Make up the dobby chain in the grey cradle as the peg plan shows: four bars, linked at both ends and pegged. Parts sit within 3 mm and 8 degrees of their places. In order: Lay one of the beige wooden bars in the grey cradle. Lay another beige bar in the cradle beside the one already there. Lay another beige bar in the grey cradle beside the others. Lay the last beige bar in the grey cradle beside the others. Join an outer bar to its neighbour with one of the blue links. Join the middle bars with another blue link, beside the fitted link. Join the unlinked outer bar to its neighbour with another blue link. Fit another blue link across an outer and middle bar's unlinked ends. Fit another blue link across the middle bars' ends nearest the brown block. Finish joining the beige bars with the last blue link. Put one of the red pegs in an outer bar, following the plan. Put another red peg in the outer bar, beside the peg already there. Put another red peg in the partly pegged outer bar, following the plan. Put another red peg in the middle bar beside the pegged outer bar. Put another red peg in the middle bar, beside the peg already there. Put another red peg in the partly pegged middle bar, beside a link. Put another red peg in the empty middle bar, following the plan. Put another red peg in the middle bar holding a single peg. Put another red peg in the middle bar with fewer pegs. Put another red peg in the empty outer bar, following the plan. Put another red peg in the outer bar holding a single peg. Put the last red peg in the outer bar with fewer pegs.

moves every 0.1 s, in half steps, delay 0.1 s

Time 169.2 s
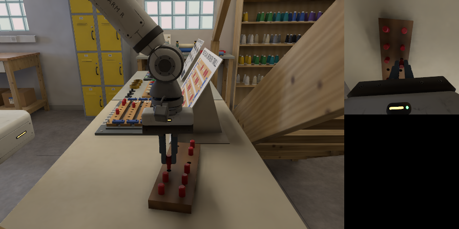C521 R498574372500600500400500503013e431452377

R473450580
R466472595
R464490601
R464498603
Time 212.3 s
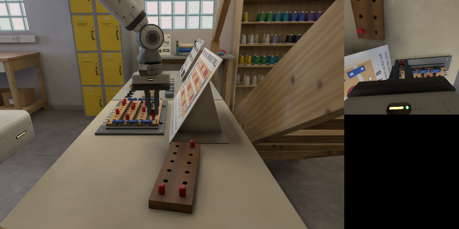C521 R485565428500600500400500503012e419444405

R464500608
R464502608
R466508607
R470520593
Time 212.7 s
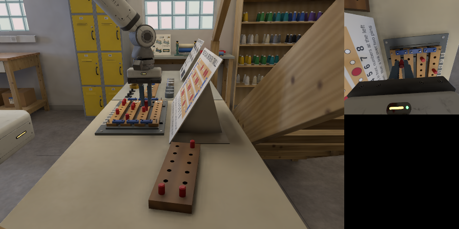C521 R477565451500600500400501503012e416446416

R477530570
R487532538
R498526513
R500516500
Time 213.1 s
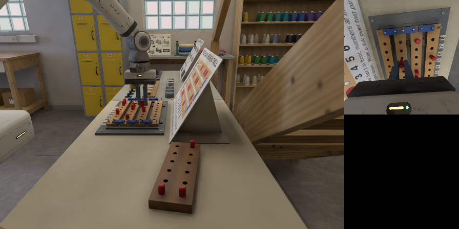C521 R473570467500600500400500503012e416450425

R501508498
hold
R500500500
hold
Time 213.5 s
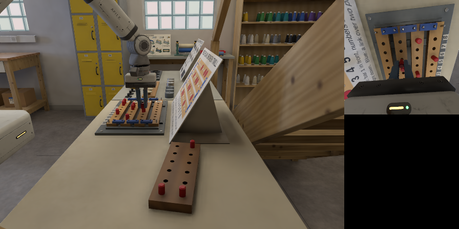C521 R473573467500600500400500503012e417451425

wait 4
R500502500
R497506500
R497510500
R500512500
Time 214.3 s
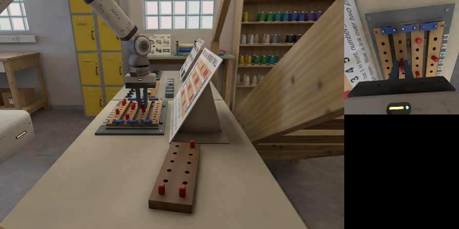C521 R472574467500600500400500503012e417452426

R500512500
R500512500
R500512500
R500512500
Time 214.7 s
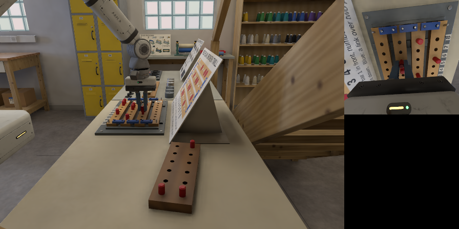C521 R472576467500600500400500503012e418453426

R500510500
R500510500
R500508500
hold
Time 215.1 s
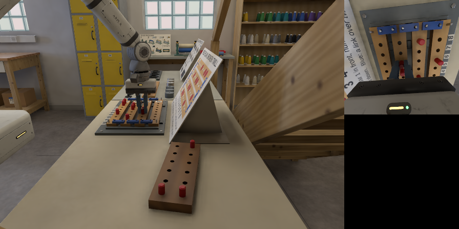C521 R473579467500600500400500503012e419454427

hold
R498502499500500500514
R498502499500500500509
hold
R500502500
hold
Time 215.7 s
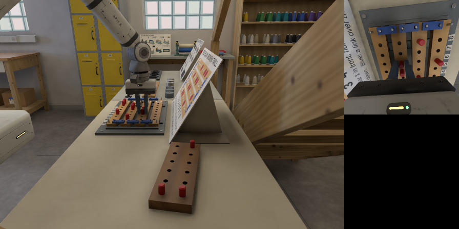C521 R472579467500600500400500503021e419454427

hold
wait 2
R501476496
R501454486
R507452450
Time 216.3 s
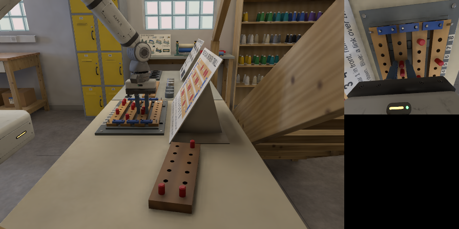C521 R473577467500600500400500503021e418454427

R517470415500500500503
R521486393
R522494388
R522498388
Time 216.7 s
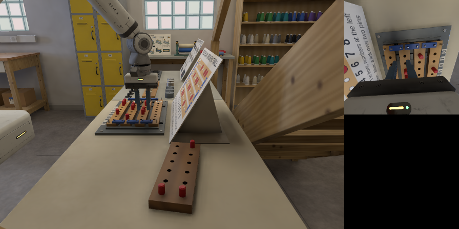C521 R475570451500600500400500503024e417447417

R522498388
R523500387
R520500387
R520500387
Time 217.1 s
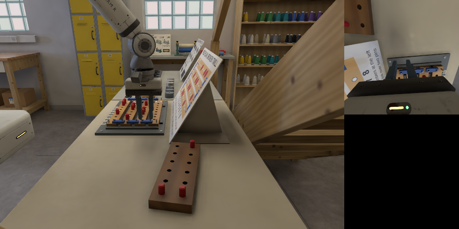C521 R480570428500600501400500503024e419444405

R520500387
R522500388
R522500388
R522500388
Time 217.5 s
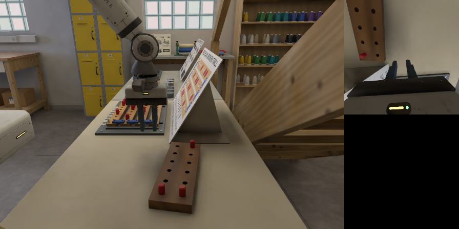C521 R484570404500600501400500503024e421443393

R522498388
R522498388
R522500388497500500500
R522500388
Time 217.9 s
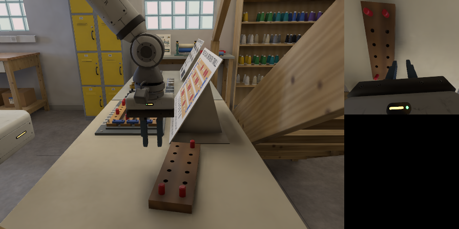C521 R489570380500600501400500503024e423444381

R520502390
R516504402
R516506419
R509510452
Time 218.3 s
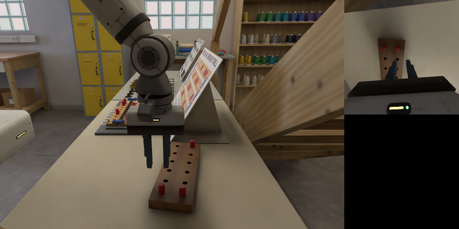C521 R493571358500600500400500503024e426448370

R504514478
R502512494
R500508500
hold
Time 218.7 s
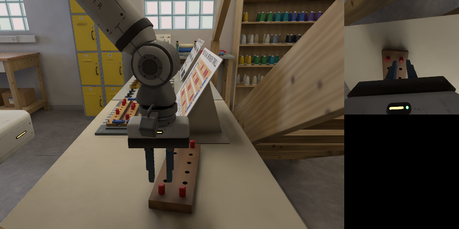C521 R494573351500600500400500503024e428450367

hold
hold
hold
hold
R500514500
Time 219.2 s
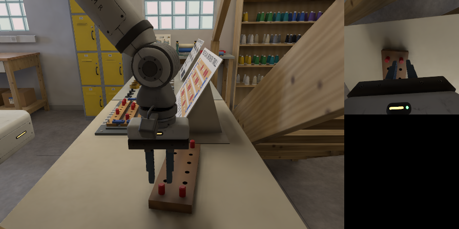C521 R494573351500600500400500503024e428450367

R501528498
R503532500
R500528500
R499516502
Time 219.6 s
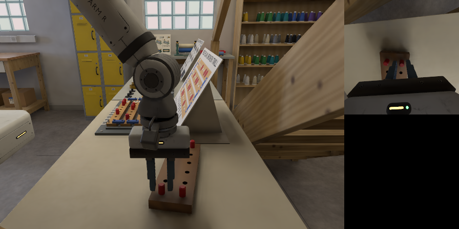C521 R495579351500600500400500503024e431453366

hold
hold
R500500500500500500475
hold
hold
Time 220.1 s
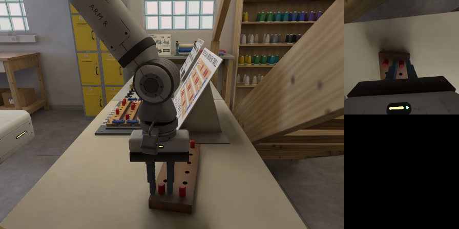C521 R495580351500600500400500503024e432454366

hold
hold
hold
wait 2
R498476499
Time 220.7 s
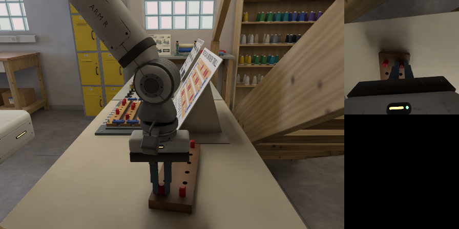C521 R495580351500600500400500503012e432454366

R499450504
R495432529
R495434559
R495452586
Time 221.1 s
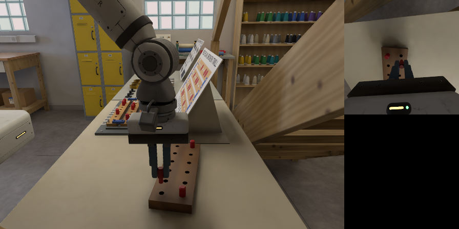C521 R494570355500600500400500503012e427449368

R493474602
R491492608
R492498610
R491500611
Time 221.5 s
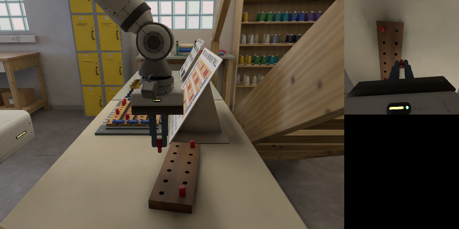C521 R493565376500600499400500503012e423444379

R491500611
R492500610
R492500610
R492500610
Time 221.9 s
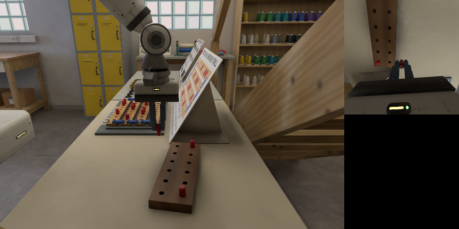C521 R491565399500600499400500503012e422444390

R492498610
R491498608
R490500610
R491500611503500500500
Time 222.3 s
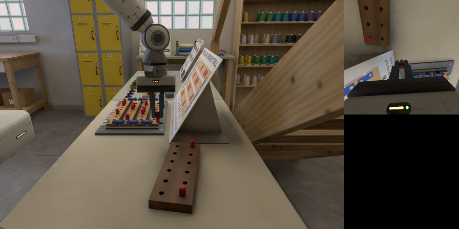C521 R489565423500600499400500503012e422445401

R492500610
R492498610
R492500610
R491500611
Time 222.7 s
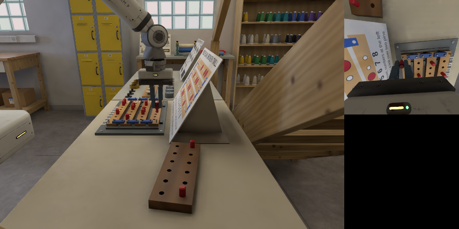C521 R488565446500600500400500503012e421449412

R492500610
R492504610
R492510604
R492522587
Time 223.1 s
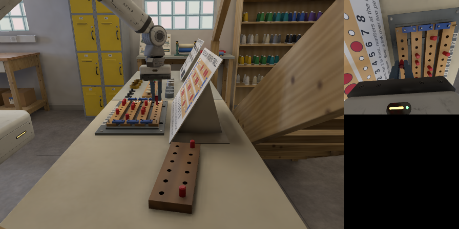C521 R486566469500600500400500503012e421455424

R495530564
R497530533
R500524510
R500514500
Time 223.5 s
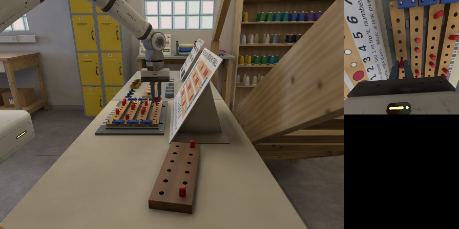C521 R485571480500600500400500503012e423462432

R501508498
hold
R500500500
hold
hold
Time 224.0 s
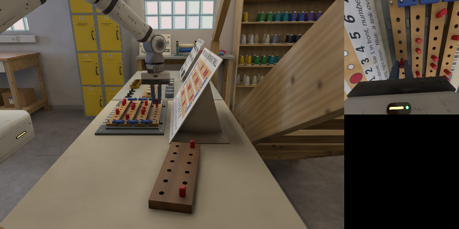C521 R486573480500600500400500503012e423463433

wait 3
R500502500
R500506500
R498510499
R498512499
R500512500
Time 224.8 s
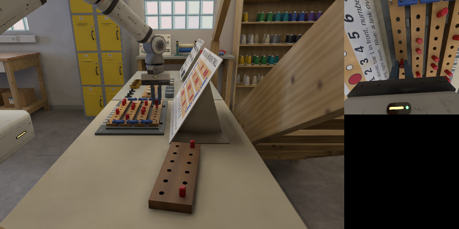C521 R486574480500600500400500503012e424463433

R500512500
R500512500
R500512500
R500512500
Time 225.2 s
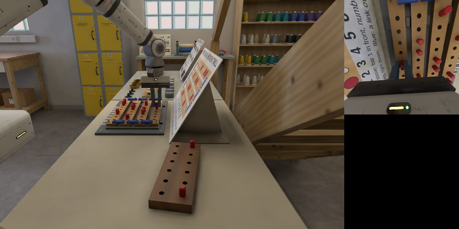C521 R485577480500600500400500503012e424465433

R500510500
R500508500
hold
hold
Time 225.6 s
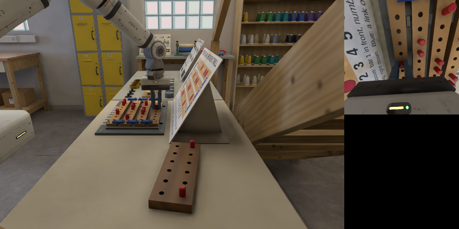C521 R486579480500600500400500503012e425466434

R500502500500500500514
R500502500500500500510
hold
hold
hold
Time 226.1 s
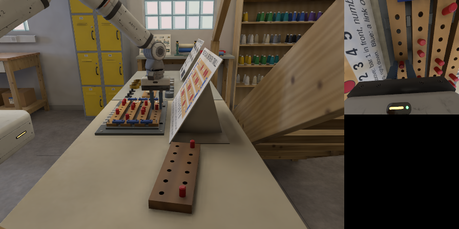C521 R486579480500600500400500503026e425466434

hold
hold
hold
hold
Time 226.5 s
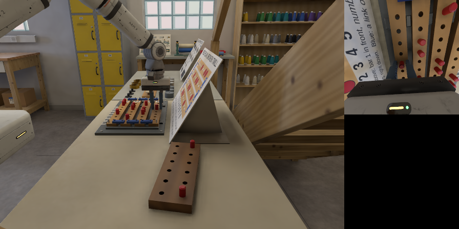C521 R486579480500600500400500503022e425466434

hold
R498476499
R498456489
R504454455
R506468419
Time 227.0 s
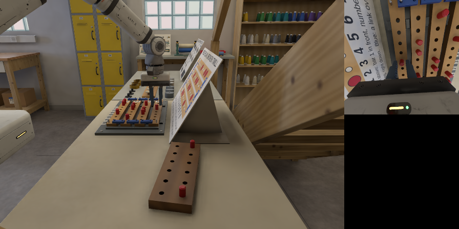C521 R485573479501600500400501503022e424463432

R510482397
R508492393
R508498390
R508500390
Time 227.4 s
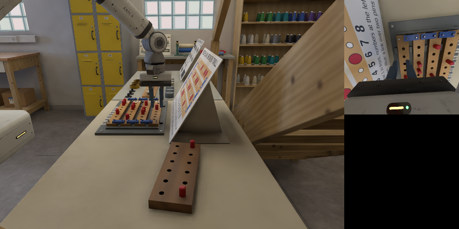C521 R487570458500600501400500503022e423455422

R508500390
R508500390
R509500392
R509500392
